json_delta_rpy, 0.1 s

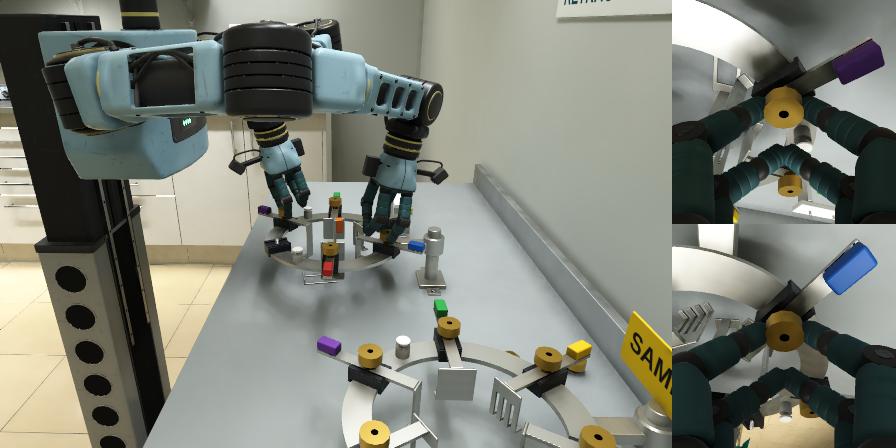R 459 -129 131, -23 -6 -97, 25 -97 1, 17, tips 18 -16 129, 19 17 130, -19 5 126, -19 -5 126. L 301 -7 129, 22 11 -97, -43 90 0, 18, tips 19 17 130, 19 -17 131, -19 -4 126, -19 5 126. Base. Camera 408 -861 452, -3 92 -39, 100 3 0

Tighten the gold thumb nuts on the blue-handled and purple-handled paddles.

{"right": {"position": {"x": 1.1, "y": 3.8, "z": 0.1}, "rotation": {"roll": -0.1, "pitch": 0.1, "yaw": -12.5}, "grip": 0.03}, "left": {"grip": 0.02}}
